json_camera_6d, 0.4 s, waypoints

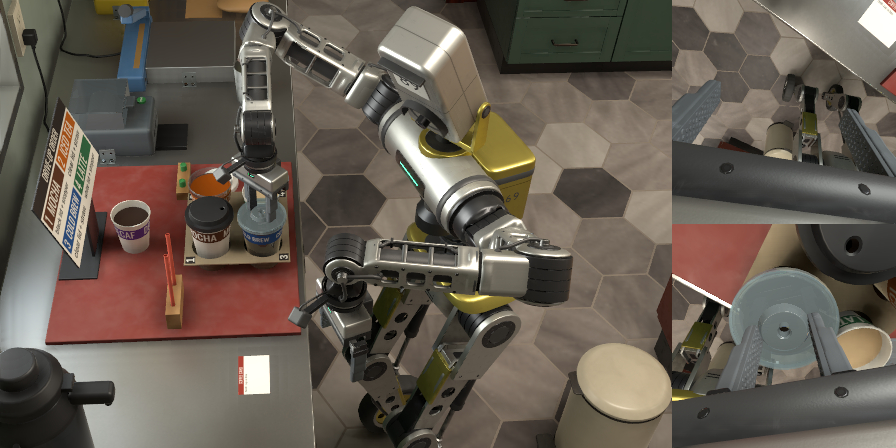R -151 -29 1891, -2 72 69, -76 -47 46, 43. L 9 201 1525, -3 71 70, -40 -65 65, 110. Base. Camera 1461, 3 -71 -70
{"right": {"position": [-0.151, -0.029, 1.891], "rotation": [-0.655, 0.512, -0.556, -0.755, -0.467, 0.460], "gripper": 0.043}, "left": {"position": [0.009, 0.201, 1.525], "rotation": [-0.915, 0.265, -0.304, -0.403, -0.648, 0.647], "gripper": 0.110}, "base": [0.000, 0.000, 0.000]}

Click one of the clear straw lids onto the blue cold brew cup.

{"right": {"position": [-0.151, -0.016, 1.905], "rotation": [-0.654, 0.514, -0.555, -0.756, -0.466, 0.460], "gripper": 0.039}, "left": {"position": [0.009, 0.201, 1.525], "rotation": [-0.915, 0.265, -0.304, -0.403, -0.648, 0.647], "gripper": 0.110}, "base": [0.000, 0.000, 0.000]}
